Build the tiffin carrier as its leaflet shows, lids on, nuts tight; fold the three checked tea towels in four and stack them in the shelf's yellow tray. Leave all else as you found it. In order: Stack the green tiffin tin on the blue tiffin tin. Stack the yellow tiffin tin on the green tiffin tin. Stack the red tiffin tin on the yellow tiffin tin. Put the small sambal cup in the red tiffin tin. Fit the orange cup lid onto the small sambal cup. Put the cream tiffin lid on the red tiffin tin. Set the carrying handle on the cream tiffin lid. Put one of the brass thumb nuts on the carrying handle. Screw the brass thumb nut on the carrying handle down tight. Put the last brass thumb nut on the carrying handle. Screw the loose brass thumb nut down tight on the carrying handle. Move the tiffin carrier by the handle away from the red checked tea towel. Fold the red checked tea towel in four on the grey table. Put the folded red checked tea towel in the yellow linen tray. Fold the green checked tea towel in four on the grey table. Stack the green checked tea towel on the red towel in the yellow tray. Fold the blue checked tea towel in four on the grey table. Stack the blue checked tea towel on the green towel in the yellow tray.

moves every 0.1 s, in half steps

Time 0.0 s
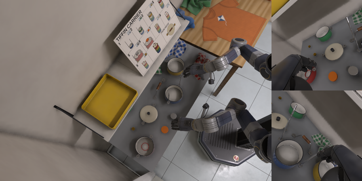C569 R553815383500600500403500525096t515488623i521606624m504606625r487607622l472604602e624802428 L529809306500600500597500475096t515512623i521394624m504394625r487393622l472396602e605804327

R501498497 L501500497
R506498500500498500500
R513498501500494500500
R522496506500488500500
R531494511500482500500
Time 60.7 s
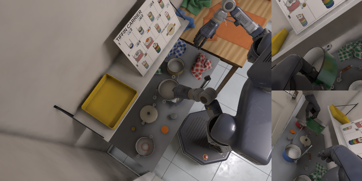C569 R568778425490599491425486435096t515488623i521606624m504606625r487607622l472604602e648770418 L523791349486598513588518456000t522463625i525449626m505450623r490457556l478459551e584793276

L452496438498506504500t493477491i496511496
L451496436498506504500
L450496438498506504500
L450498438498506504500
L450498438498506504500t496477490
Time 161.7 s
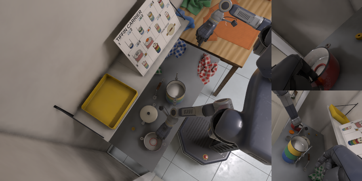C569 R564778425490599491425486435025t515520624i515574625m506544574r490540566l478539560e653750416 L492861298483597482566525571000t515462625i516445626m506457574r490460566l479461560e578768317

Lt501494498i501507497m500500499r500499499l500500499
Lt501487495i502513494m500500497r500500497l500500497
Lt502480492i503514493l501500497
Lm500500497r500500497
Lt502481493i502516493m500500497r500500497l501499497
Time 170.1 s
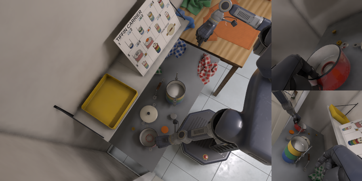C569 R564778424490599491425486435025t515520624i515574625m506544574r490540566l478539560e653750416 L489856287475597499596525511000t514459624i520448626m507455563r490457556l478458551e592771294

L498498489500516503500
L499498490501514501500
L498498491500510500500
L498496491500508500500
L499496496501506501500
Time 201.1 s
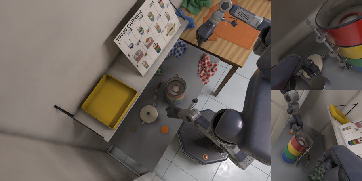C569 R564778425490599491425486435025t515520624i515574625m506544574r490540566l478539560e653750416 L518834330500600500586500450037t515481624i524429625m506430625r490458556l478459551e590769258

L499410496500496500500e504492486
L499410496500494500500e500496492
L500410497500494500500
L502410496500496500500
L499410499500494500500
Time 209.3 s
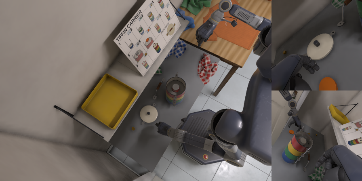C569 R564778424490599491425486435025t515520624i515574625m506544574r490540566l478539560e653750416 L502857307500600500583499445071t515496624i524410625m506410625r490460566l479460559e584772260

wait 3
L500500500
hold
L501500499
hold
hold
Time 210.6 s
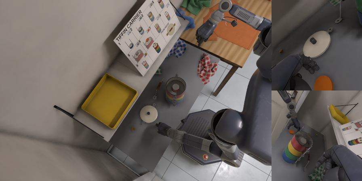C569 R564778424490599491425486435025t515520624i515574625m506544574r490540566l478539560e653750416 L502864308501600501583500444071t515496624i524410625m506410625r490460566l479460559e581773260

L499522499
L501516499
L501512499t500499500
L501510499i500501500m500501500
L501508499
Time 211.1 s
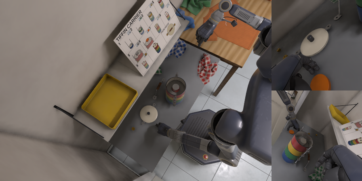C569 R564778424490599491425486435025t515520624i515574625m506544574r490540566l478539560e653750416 L501868308500600501583500444069t515495624i524411625m506412625r490460566l479460559e579774261

L502508496
L502506496500500500500
hold
Lt499499500m500499501
Lt499495500i500504500m500504501
Li500505500m500505500
Lt500494500i500505500
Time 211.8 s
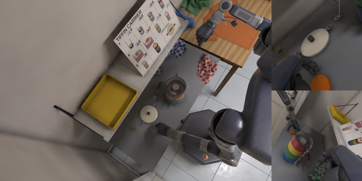C569 R565778425490599491425486435025t515520624i515574625m506544574r490540566l478539560e653750416 L501868308499600501583501444065t515494624i524415625m507414625r490460566l479460559e579774261

Lt500494500i500505500m500505500
L504506496i500505500m500505500
Lt500494500i500505500
Lt500494500i500505500m500505500
Lt500494500i500505500m500505500
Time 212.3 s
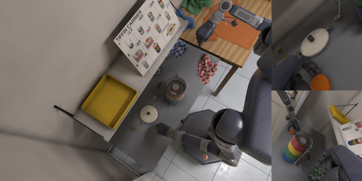C569 R565778424490599491425486435025t515520624i515574625m506544574r490540566l478539560e653750416 L501868308500600501583501444056t515491624i524420625m507420625r490460566l479460559e579774261

Li500505500
Lt500494500i499505500m500504500
Lt500494500i499505500m500504500
Li500505500m500504500
Lt500499500i500506500m500499500
Li500506500
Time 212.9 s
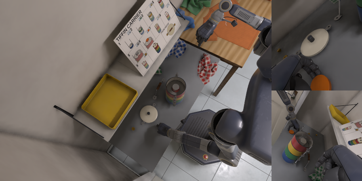C569 R565778425490599491425486435025t515520624i515574625m506544574r490540566l478539560e653750416 L501868308500600501583501444049t515489624i524426626m507426625r490460566l479460559e579774261

Lt500498500i500501500m499500500
Lt501489499i499504499m500505499r500499499
Lt501481498i499508498m500509498r500500497l500500498
Lt502475496i499512497m500511497
Lr500500497l501500497
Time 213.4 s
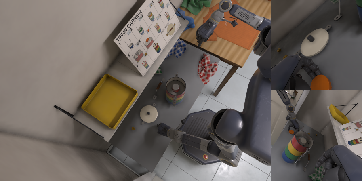C569 R565778424490599491425486435025t515520624i515574625m506544574r490540566l478539560e653750416 L501868308500600501583501444046t515487624i524427625m506427625r490460564l478460558e579774261

Lt502476496i499512498r500500497
Ll501499498
Lr500500497l500500498
hold
Lr500499497l500500498
L503494497
L503480500r500499498l500499498
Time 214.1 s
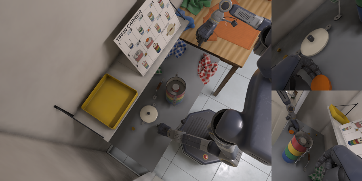C569 R565778424490599491425486435025t515520624i515574625m506544574r490540566l478539560e653750416 L502867308500600501583501444045t515487624i524427625m506427625r490460559l479460554e579774260

L503458503500498500500
L505440506500496500500
L507426507497496500500r500499499l500499499
L508416512499496499500
L508412515500494500500
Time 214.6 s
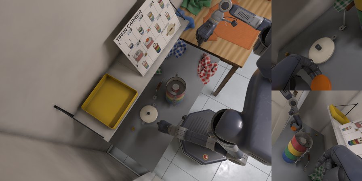C569 R565778424490599491425486435025t515520624i515574625m506544574r490540566l478539560e653750416 L503850310500600500585500447045t515487624i524427626m506427625r490458557l478458552e588771262

L510414518500494500500r500499499l500500499
L512414522500496500500
L513414523500496500500
L513414523501494499500
L514414525501494499500
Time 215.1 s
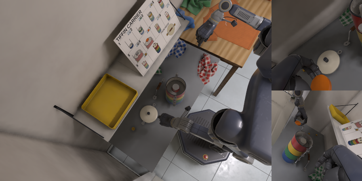C569 R564778425490599491425486435025t515520624i515574625m506544574r490540566l478539560e653750416 L506826317500600500587500451045t515487624i524427626m506427625r490458556l478458551e595768263

L514416525500496500500
L513416526500496500500
L514420533500494500500
L516426542500492500500
L520444558500490500500
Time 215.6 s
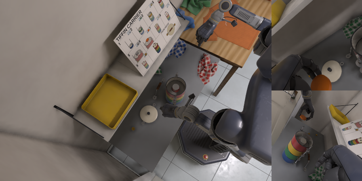C569 R564778424490599491425486435025t515520624i515574625m506544574r490540566l478539560e653750416 L510804326500600500590500456045t515487624i524427626m506427625r490458556l478458551e592770265

L522462572501490499500
L521482580500490497500
L522494585499490499500
L524500586500488500500
L524502586501488499500
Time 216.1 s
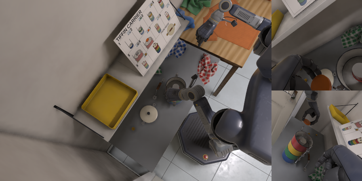C569 R564778425490599491425486435025t515520624i515574625m506544574r490540566l478539560e653750416 L516798349500600499594500466045t515487624i524427626m506427625r490458556l478458551e567779273

L522502585501488499500
L521504580501488499500
L518516568501490499500
L516532550501494499500
L510542526
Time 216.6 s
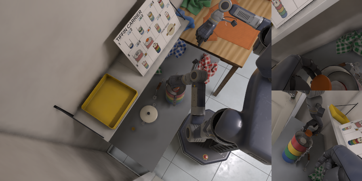C569 R564778425490599491425486435025t515520624i515574625m506544574r490540566l478539560e653750416 L521803369500600499597500475045t515487624i524427626m506427625r490458556l478458551e541778288

L504544507
L501544499
L502542496501498501500
L500536497
L500528497500500500500
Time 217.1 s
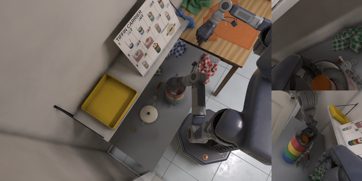C569 R564778424490599491425486435025t515520624i515574625m506544574r490540566l478539560e653750416 L522815370500600500597500476045t515487624i524427626m506427625r490458556l478458551e544779287

L500514497
hold
hold
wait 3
L499498496
hold
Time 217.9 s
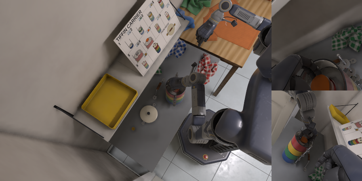C569 R564778425490599491425486435025t515520624i515574625m506544574r490540566l478539560e653750416 L522816370500600499597500476045t515487624i524427626m506427625r490458556l478458551e544779286

hold
hold
L503502497
L504504499
L501504499
L501504499
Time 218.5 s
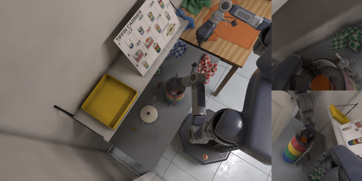C569 R564778425490599491425486435025t515520624i515574625m506544574r490540566l478539560e653750416 L522817370500600499597500476045t515487624i524427626m506427625r490458556l478458551e544779286

L500506497
L500506497
L500506497
L500504497
L502506496
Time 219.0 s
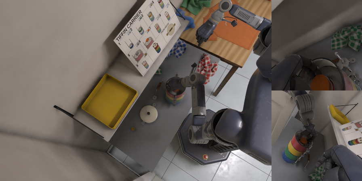C569 R565778424490599491425486435025t515520624i515574625m506544574r490540566l478539560e653750416 L522818370500600499597500476045t515487624i524427626m506427625r490458556l478458551e545779286

L502508496
hold
hold
L502502496t502482498i498509498m500507498
L500500497501500499500t501494500i499503500m500503500
Lt500501500i500499500m500499500
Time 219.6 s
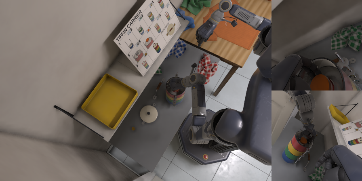C569 R564778425490599491425486435025t515520624i515574625m506544574r490540566l478539560e653750416 L522819370500600500597500476045t515488624i524427625m506427625r490458556l478458551e545779285

Lt500502500i501498500m500498500
Lt500502500i501496500m500496500
L503500497t500503500i500496500m500496500
Lt500504500i499491500m500492500r500500503l501501504
Lt500501500i499493500r500501504l500501503
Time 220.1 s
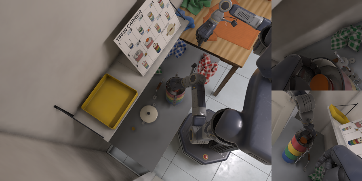C569 R564778425490599491425486435025t515520624i515574625m506544574r490540566l478539560e653750416 L522819370500600500597500476055t515492624i524422626m506422625r490458557l478459551e545780285

Lt500498500m500495500r500500505l501502506
Lr500501504l500500503
Lr500500504l500500503
L502492496l500500502
L502484496
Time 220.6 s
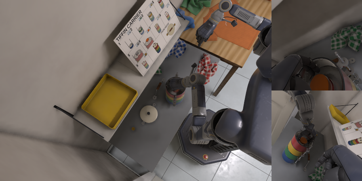C569 R564778425490599491425486435025t515520624i515574625m506544574r490540566l478539560e653750416 L522818370500600500597500476058t515490624i524417626m506417625r490458563l478460557e545780285

L503482495r500500502
L503482495l501500501
L502488496499500501500r500501501
Lr500501501
Ll500501501
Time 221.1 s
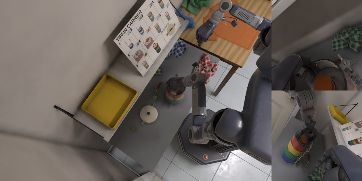C569 R564778425490599491425486435025t515520624i515574625m506544574r490540566l478539560e653750416 L522815370500600500597500476058t515490624i524417626m506417625r490459565l479460559e545779286

hold
Lt500495500i500504500m500504500
Lt500487500i500512500m500512500
hold
Lt500489500i500512500m500512500
Lt500491500i500512500m500511500
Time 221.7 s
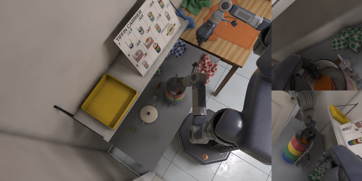C569 R564778425490599491425486435025t515520624i515574625m506544574r490540566l478539560e653750416 L522815370500600500597500476036t515479624i524428626m506428625r490460566l479461560e545779286

Lt500491500i500506500m500510500
Lt500495500i500506499m500505500
Lt500497500i500503500m500502500
Li500502500
Lt501493498i499505499m500504499r500500499l500500499
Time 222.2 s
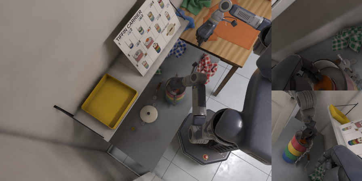C569 R564778425490599491425486435025t515520624i515574625m506544574r490540566l478539560e653750416 L522815370500600500597500476017t515470624i524438626m506438625r490460566l479461560e545779286

Lt500497499i500502499m500501499r499500500l501500500
Lt501491498i499505499m500504499r500500498l500499498
Lt500501500i500499500m500500501r500500501l500500501
Lt500495498i500502499m500503499r500500499l500500499
Lt499505502i501496501m500497501r500500501l500500501
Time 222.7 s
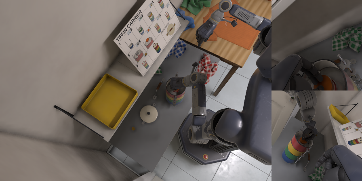C569 R564778425490599491425486435025t515520624i515574625m506544574r490540566l478539560e653750416 L522815370500600500597500476008t516464623i523442624m506441625r490460565l478461559e545779286

hold
L503502497i500497501m500497501r500500501
L503506497
L503508497
L503508497
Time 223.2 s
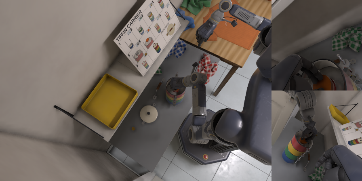C569 R565778424490599491425486435025t515520624i515574625m506544574r490540566l478539560e653750416 L523815370500600500597500476014t514468625i524439625m506439625r490460566l478461559e545779286

L503512497501500499500t501500500
L503514497
L504516496
L504520496
Lt502500500
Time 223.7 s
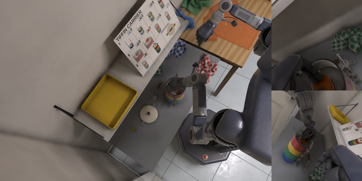C569 R565778424490599491425486435025t515520624i515574625m506544574r490540566l478539560e653750416 L523816370500600501597501476014t514467624i523439625m506439625r490460566l478461559e545779286

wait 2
L503520495
L504522496t503502501
L506526495
L506528495m500499501
L506530495i501500501
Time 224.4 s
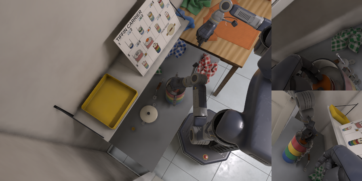C569 R565778424490599491425486435025t515520624i515574625m506544574r490540566l478539560e653750416 L523816370499600502597501476013t514467624i523438625m506439625r490460566l478461559e545779285

L507532493t504503501
hold
L507534496
L507534496
hold
L507532496
L504526496
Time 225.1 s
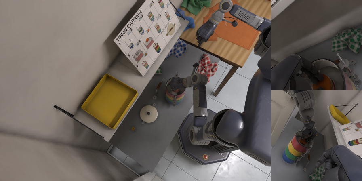C569 R565778424490599491425486435025t515520624i515574625m506544574r490540566l478539560e653750416 L523816370499600502597502476013t515467624i524439626m506439625r490460566l478461559e546780285

L503520497t504503502i500500499
L501512499
L499504499t504503502i500499500
L497498500t504504501
L497494500
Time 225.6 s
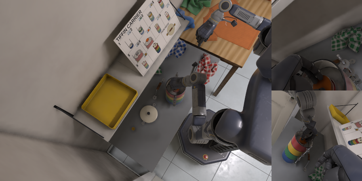C569 R564778425490599491425486435025t515520624i515574625m506544574r490540566l478539560e653750416 L522815371501600500597500476017t518470626i524438625m506438626r490460566l478461559e545780286

L499494499
Lt498498499
Lt497497499
L499498496m500501500
Lt498503500i500497500m500497500
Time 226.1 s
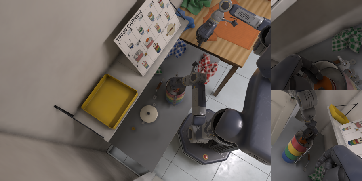C569 R565778424490599491425486435025t515520624i515574625m506544574r490540566l478539560e653750416 L522815370500600500597500476015t516468625i524438626m506438626r490460566l478461559e545779286

Lt499512500i500488500m500488500
Lt499520500i500480500m500480500
Lt500521500i500479500m500479500
Lm500486499
hold
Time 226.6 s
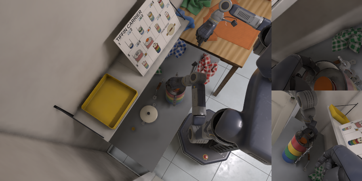C569 R564778425490599491425486435025t515520624i515574625m506544574r490540566l478539560e653750416 L522815371500600500597500476062t515491625i524415626m506415625r490460566l478461559e544779286

hold
hold
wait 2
L501506499
L500514497
L502516496
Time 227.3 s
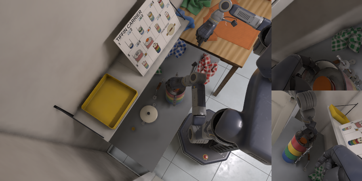C569 R564778425490599491425486435025t515520624i515574625m506544574r490540566l478539560e653750416 L522816371500600500597500476065t515493625i524414626m506413625r490460566l478461559e545779286

L502514496
L500514497
L500514497
L500510497
hold
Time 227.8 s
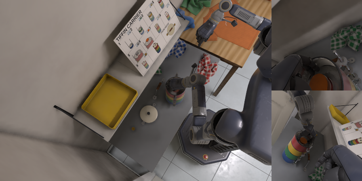C569 R565778424490599491425486435025t515520624i515574625m506544574r490540566l478539560e653750416 L522820371500600500597500476064t515493625i524414626m506414625r490460566l478461559e546780285

hold
Lm500499501
Lt500497500i500504500m500504501
Lt500496500m500505500
Li500504500m500505500
Lt500497500i500505500m500506500
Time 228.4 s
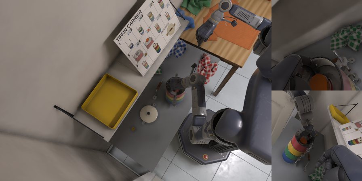C569 R564778425490599491425486435025t515520624i515574625m506544574r490540566l478539560e653750416 L522820371500600500597500476056t515490625i524418626m506419626r490460566l478461559e546780285

Lt500497500i500505500m500505500
Lt500497500i500505500m500506500
Lt500496500i500505500m500506500
Li500506500m500502500
Lt500501500i500506500m500500499
Lt500499500i500501500m500502499
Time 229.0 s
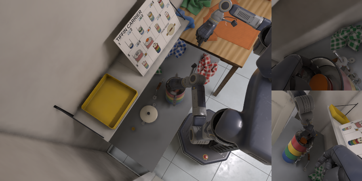C569 R564778425490599491425486435025t515520624i515574625m506544574r490540566l478539560e653750416 L522820371500600500597500476048t515488625i524426626m506424626r490460566l478461559e546780285

Lt500490499i499504499m500507498r500500499l501500499
Lt501481497i499507498m500510498r500500497l501500497
Lt502476496i499510498m500512497
Lr500500497
Lt502477496i498512498m500513497r500500497l501500498
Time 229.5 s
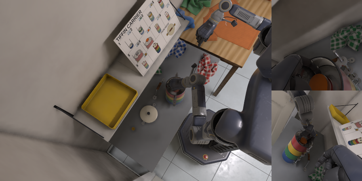C569 R564778425490599491425486435025t515520624i515574625m506544574r490540566l478539560e653750416 L522820371500600500597500476045t515486625i524427625m506426625r490460562l479461556e546780285

Ll501499498
Lr500500497l500499498
L500498497r500500497l500500498
L500496497
L500494497r500499497l500499498
L500492497
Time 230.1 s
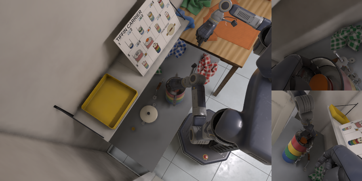C569 R564778425490599491425486435025t515520624i515574625m506544574r490540566l478539560e653750416 L522820371500600500597500476045t515486625i524427626m506427626r490460559l479460553e546780285

L500492497
Lr499499499l500499499
hold
hold
L502496496t501476495r500498499l500500499
hold
